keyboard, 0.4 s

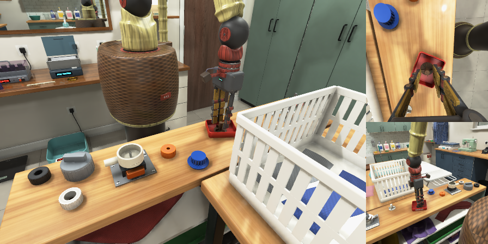R 139 343 579, 0 100 0, -47 0 88, 35. Camera 391, 1 52 85, 100 -1 0

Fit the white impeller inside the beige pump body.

> r7 s1 z7
